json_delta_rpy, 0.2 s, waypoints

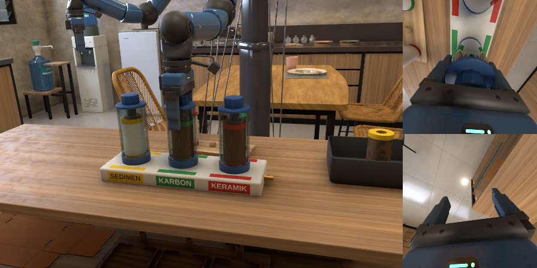R 620 -150 294, 0 0 -100, 0 100 0, 94. L 460 610 159, 0 0 -100, 65 76 0, 78. Base. Camera 733 1419 409, -35 -88 -32, -92 39 -4

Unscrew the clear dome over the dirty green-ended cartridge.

{"right": {"position": {"x": -0.7, "y": -0.7, "z": -0.4}}, "left": {"position": {"x": -0.7, "y": 0.1, "z": 0.0}, "rotation": {"roll": 0.0, "pitch": 0.0, "yaw": 17.0}, "grip": 0.73}, "base": {"forward": 0.1, "left": -0.1, "turn_left": 0.0}}
